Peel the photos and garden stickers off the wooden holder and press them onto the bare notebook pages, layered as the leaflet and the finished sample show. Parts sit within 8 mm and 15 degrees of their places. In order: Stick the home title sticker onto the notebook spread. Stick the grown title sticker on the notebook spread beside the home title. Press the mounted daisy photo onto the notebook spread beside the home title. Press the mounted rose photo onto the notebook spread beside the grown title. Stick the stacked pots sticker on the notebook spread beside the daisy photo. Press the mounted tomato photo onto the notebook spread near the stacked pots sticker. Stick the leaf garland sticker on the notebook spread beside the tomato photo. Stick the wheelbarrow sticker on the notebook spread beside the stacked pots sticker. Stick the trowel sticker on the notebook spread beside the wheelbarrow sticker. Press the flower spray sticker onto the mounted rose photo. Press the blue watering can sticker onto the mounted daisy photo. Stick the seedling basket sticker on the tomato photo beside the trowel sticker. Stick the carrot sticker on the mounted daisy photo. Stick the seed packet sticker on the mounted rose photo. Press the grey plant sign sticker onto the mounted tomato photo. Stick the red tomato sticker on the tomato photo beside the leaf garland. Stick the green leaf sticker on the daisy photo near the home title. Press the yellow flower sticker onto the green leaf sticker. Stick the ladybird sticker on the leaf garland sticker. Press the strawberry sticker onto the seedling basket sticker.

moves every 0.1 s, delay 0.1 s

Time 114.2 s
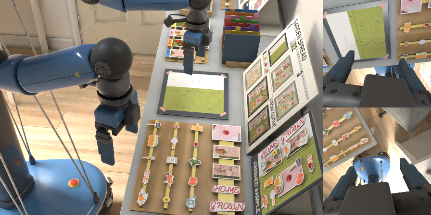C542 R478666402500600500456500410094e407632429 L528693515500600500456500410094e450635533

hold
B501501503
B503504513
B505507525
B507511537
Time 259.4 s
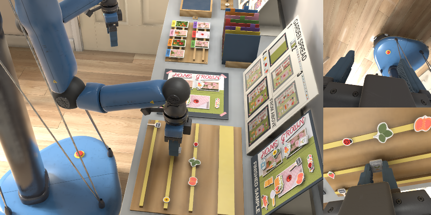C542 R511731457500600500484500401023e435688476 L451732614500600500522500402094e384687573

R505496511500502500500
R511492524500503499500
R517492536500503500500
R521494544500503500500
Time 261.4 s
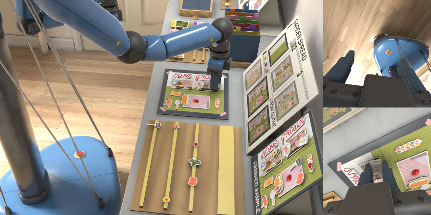C542 R551733537500600500462500408023e478668503 L452732614500600500522500402094e384687573

hold
hold
R499504500
R499509500
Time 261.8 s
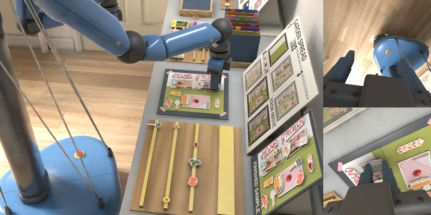C542 R551733537501600500462500408023e478668503 L451732614500600500522500402094e384687573

R499508500
R500504500500500500510
R500502500500500500505
hold
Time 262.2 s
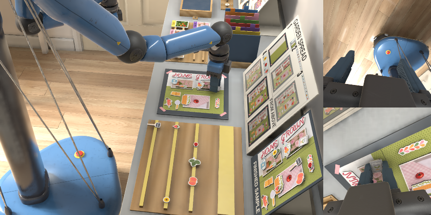C542 R551736537500600500462500408023e478668504 L451732614500600500522500402094e384687573

hold
hold
R500496500
R499493500500500500479
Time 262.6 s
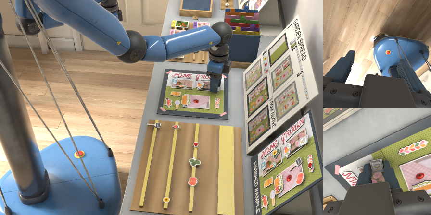C542 R551735537500600500462500408021e478668503 L452732614500600500522500402094e384687573

R499495500
R500498500
hold
R500500500
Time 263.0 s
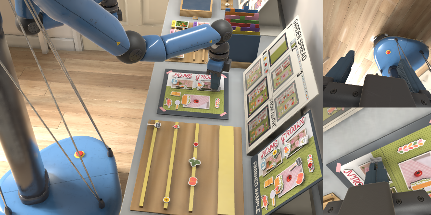C542 R551734537500600500462500408005e478668503 L451732614500600500522500402094e384687573

R499504500
R500506500
R500504500
hold
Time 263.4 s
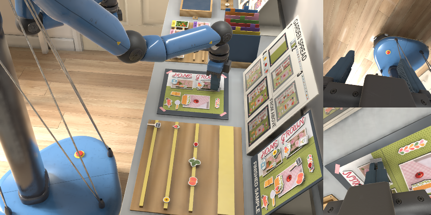C542 R550735537500600500462500408005e478668504 L451732614500600500522500402094e384687573

hold
R500495500
R499489499500499500529
R492485492500498500500
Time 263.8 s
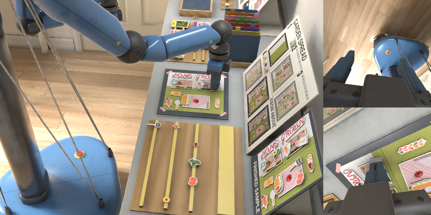C542 R550733537500600500462500407005e478668503 L452732614500600500522500402094e384687573

R483486484500497500500
R473489475500496500500
R467492469500495501500
R464496466500496501500
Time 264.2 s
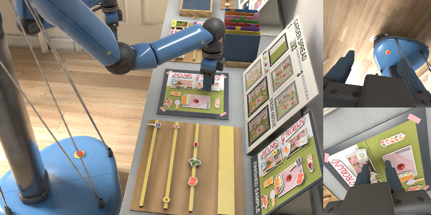C542 R540728527500600500468500405034e466678496 L451732614500600500522500402094e384687573

R464498467499496500500
R464500467499496500500
R464500467500496501500
R464500466500496501500
